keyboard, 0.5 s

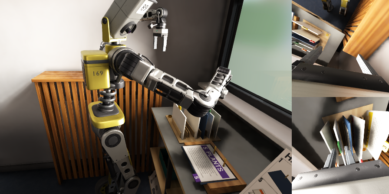R 378 398 842, -4 97 25, -99 0 -14, 28. L 93 123 1131, 0 100 0, -42 0 91, 110. Base. Camera 590, 1 39 92, 100 -4 0

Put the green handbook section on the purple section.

R> f11
